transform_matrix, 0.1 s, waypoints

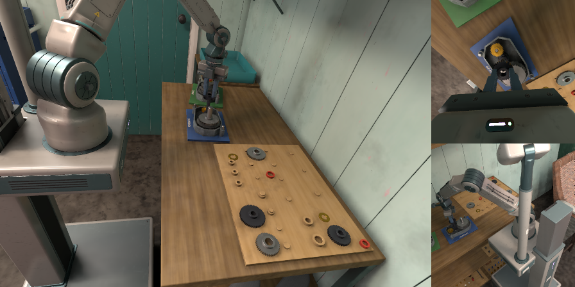R 475 308 924, 0 0 -100, 84 -54 0, 25. Base. Camera 262 -574 1341, 24 77 -59, 97 -19 15
matrix: 0.535 0.845 -0.003 0.475 0.845 -0.535 -0.002 0.308 -0.003 -0.001 -1.000 0.924; gripper: 0.025
base: 0.000 0.000 0.000

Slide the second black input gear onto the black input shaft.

matrix: 0.535 0.845 -0.003 0.475 0.845 -0.535 -0.002 0.307 -0.003 -0.001 -1.000 0.917; gripper: 0.000
